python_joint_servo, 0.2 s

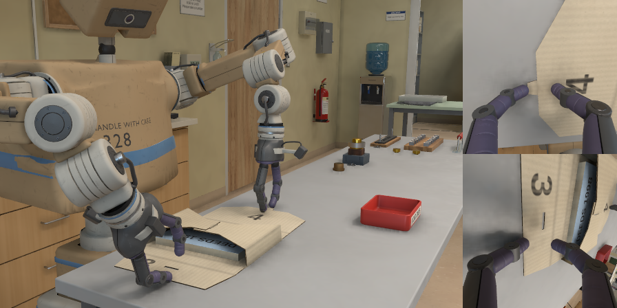R joints 103 66 -100 97 -61 37 42, 399 -288 28, 2 67 -74, 2 74 67, 28, tips 0 -22 145, 0 23 146. L joints 117 14 -108 102 -68 20 -92, 386 112 17, 0 -8 -100, -2 -100 8, 29, tips 0 23 146, 0 -23 146. Torso joints 384. Base. Camera 826 -891 338, -46 87 -19, 88 47 0
right.servo_j([1.790, 1.146, -1.749, 1.690, -1.060, 0.652, 0.737])
right.gripper.move(0.028)
right.move_thumb(0.000, -0.022, 0.145)
right.move_index(0.000, 0.023, 0.146)
left.servo_j([2.041, 0.243, -1.889, 1.775, -1.193, 0.342, -1.614])
left.gripper.move(0.029)
left.move_thumb(0.000, 0.023, 0.146)
left.move_index(0.000, -0.023, 0.146)
torso.move(0.384)
base.move(0.000, 0.000, 0.000)

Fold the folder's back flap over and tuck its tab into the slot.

right.servo_j([1.784, 1.140, -1.743, 1.697, -1.052, 0.645, 0.751])
right.gripper.move(0.029)
right.move_thumb(0.000, -0.023, 0.146)
left.servo_j([2.034, 0.200, -1.891, 1.743, -1.197, 0.348, -1.604])
left.move_index(0.000, -0.022, 0.147)
